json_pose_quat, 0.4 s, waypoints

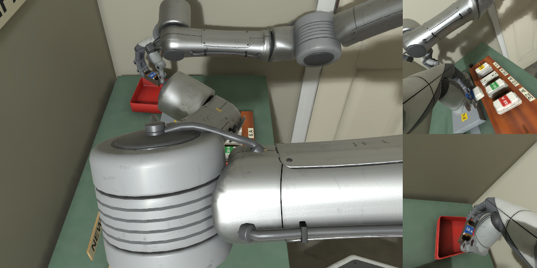R 825 -250 96, -2 1 -100, 92 -38 -2, 53, tips 13 14 134, 26 83 135, 6 83 135, -11 47 60. L 589 -27 121, 0 1 -100, -32 95 1, 18, tips 16 -33 134, 25 -67 135, 7 -67 136, -11 -47 60. Base. Camera 365 506 713, 27 -65 -71, -94 -35 -4
{"right": {"position": [0.825, -0.250, 0.096], "rotation": [0.007, -0.831, -0.556, 0.005], "gripper": 0.053, "thumb": [0.013, 0.014, 0.134], "index": [0.026, 0.083, 0.135], "middle": [0.006, 0.083, 0.135], "ring": [-0.011, 0.047, 0.060]}, "left": {"position": [0.589, -0.027, 0.121], "rotation": [0.000, -0.162, 0.987, 0.004], "gripper": 0.018, "thumb": [0.016, -0.033, 0.134], "index": [0.025, -0.067, 0.135], "middle": [0.007, -0.067, 0.136], "ring": [-0.011, -0.047, 0.060]}, "base": [0.000, 0.000, 0.000]}

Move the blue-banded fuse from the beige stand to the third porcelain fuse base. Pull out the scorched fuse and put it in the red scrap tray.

{"right": {"position": [0.834, -0.256, 0.078], "rotation": [0.002, -0.836, -0.549, 0.003], "gripper": 0.038, "thumb": [0.021, 0.080, 0.102], "index": [0.022, 0.049, 0.124], "middle": [0.005, 0.051, 0.123]}, "left": {"position": [0.555, -0.103, 0.116], "rotation": [0.000, -0.164, 0.986, 0.001], "gripper": 0.004, "thumb": [0.017, -0.060, 0.124], "index": [0.024, -0.054, 0.131], "middle": [0.006, -0.053, 0.130]}}
